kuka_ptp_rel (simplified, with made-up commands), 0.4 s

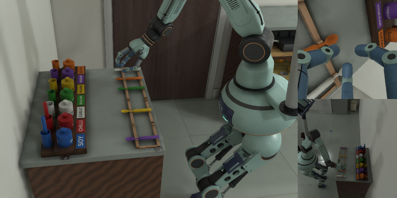R joints 34 22 126 -64 -34 84, 466 -208 69, 70 5 -71, 52 -73 46, 28, tips 0 -22 146, 19 11 146, -19 11 146. Torso joints 224. Base. Camera 613 1049 776, -18 -80 -57, -98 19 4

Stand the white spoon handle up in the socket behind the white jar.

PTP_REL {A1 8.55, A2 2.65, A3 3.45, A4 2.62, A5 -5.24, A6 2.37}
GRIP(27.9)
